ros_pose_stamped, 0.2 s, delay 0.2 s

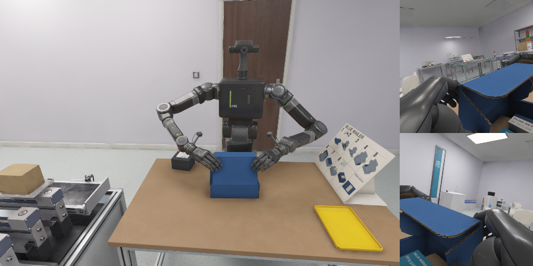R 515 -97 157, 8 72 -69, 72 43 54, 57, tips 18 12 124, 21 85 125, 4 83 125, -12 84 122, -28 86 109. L 488 95 157, 28 -67 -69, -81 22 -54, 56, tips 17 -13 125, 21 -83 125, 4 -83 125, -13 -84 122, -27 -86 109. Base. Camera 1474 30 727, -91 -20 -37, -20 98 -3
right_pose: {position: {x: 0.5149, y: -0.0967, z: 0.1570}, orientation: {x: -0.375, y: -0.838, z: -0.377, w: 0.120}}
right_gripper: {position: 0.0571}
right_thumb: {thumb_x: 0.0176, thumb_y: 0.0121, thumb_z: 0.1241}
right_index: {index_x: 0.0210, index_y: 0.0850, index_z: 0.1251}
right_middle: {middle_x: 0.0040, middle_y: 0.0832, middle_z: 0.1252}
right_ring: {ring_x: -0.0125, ring_y: 0.0837, ring_z: 0.1216}
right_little: {little_x: -0.0278, little_y: 0.0855, little_z: 0.1094}
left_pose: {position: {x: 0.4883, y: 0.0948, z: 0.1566}, orientation: {x: 0.487, y: -0.779, z: 0.389, w: 0.066}}
left_gripper: {position: 0.0558}
left_thumb: {thumb_x: 0.0166, thumb_y: -0.0126, thumb_z: 0.1251}
left_index: {index_x: 0.0211, index_y: -0.0834, index_z: 0.1254}
left_middle: {middle_x: 0.0038, middle_y: -0.0834, middle_z: 0.1250}
left_ring: {ring_x: -0.0126, ring_y: -0.0840, ring_z: 0.1220}
left_little: {little_x: -0.0272, little_y: -0.0855, little_z: 0.1089}
base: {forward: 0.0000, left: 0.0000, turn_left: 0.000}

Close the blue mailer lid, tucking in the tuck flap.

right_pose: {position: {x: 0.5040, y: -0.1113, z: 0.1208}, orientation: {x: -0.259, y: -0.873, z: -0.411, w: -0.040}}
right_gripper: {position: 0.0569}
right_thumb: {thumb_x: 0.0155, thumb_y: 0.0104, thumb_z: 0.1241}
right_index: {index_x: 0.0210, index_y: 0.0818, index_z: 0.1251}
right_ring: {ring_x: -0.0125, ring_y: 0.0834, ring_z: 0.1215}
right_little: {little_x: -0.0277, little_y: 0.0856, little_z: 0.1094}
left_pose: {position: {x: 0.4763, y: 0.0893, z: 0.1216}, orientation: {x: 0.377, y: -0.828, z: 0.402, w: -0.100}}
left_gripper: {position: 0.0573}
left_thumb: {thumb_x: 0.0168, thumb_y: -0.0114, thumb_z: 0.1239}
left_index: {index_x: 0.0210, index_y: -0.0830, index_z: 0.1254}
left_middle: {middle_x: 0.0038, middle_y: -0.0829, middle_z: 0.1251}
left_ring: {ring_x: -0.0126, ring_y: -0.0842, ring_z: 0.1220}
left_little: {little_x: -0.0272, little_y: -0.0857, little_z: 0.1088}
base: {forward: 0.0001, left: 0.0001, turn_left: 0.000}
